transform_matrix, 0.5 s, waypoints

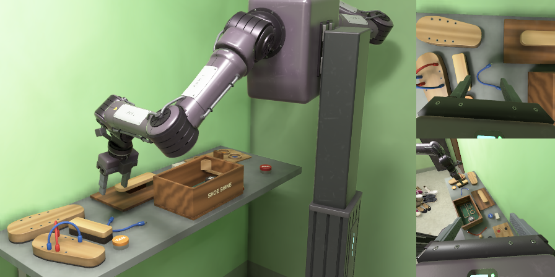R 323 -295 488, 49 55 -67, 81 -58 12, 110. L 480 262 136, 31 -9 -95, -27 -96 0, 67. Base. Camera -423 1340 729, 45 -84 -31, -88 -48 0
right matrix: 0.328 0.807 0.492 0.323 0.601 -0.580 0.550 -0.295 0.729 0.115 -0.675 0.488; gripper: 0.110
left matrix: 0.912 -0.274 0.306 0.480 -0.260 -0.962 -0.088 0.262 0.318 0.001 -0.948 0.136; gripper: 0.067
base: 0.000 0.000 0.000

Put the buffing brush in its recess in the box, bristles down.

right matrix: 0.327 0.807 0.492 0.323 0.602 -0.580 0.549 -0.295 0.729 0.116 -0.675 0.489
left matrix: 0.964 -0.015 0.264 0.507 -0.015 -1.000 -0.001 0.339 0.264 -0.003 -0.965 0.081
